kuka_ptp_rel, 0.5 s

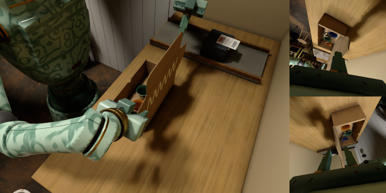R joints 82 33 -45 69 143 -115 -18, 596 -161 206, -5 74 -68, -100 -4 4, 37. L joints 95 54 -71 89 146 -90 -14, 554 205 215, 8 -68 -73, 97 22 -11, 0. Torso joints 267. Base. Camera 766 -397 669, -31 50 -81, 85 52 0

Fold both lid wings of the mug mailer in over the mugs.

R: PTP_REL {A1 -2.74, A2 -4.69, A3 -0.74, A4 3.26, A5 -7.32, A6 6.58, A7 0.66}
L: PTP_REL {A1 -1.21, A2 -9.10, A3 2.64, A4 -18.25, A5 7.27, A6 -9.61, A7 -14.42}
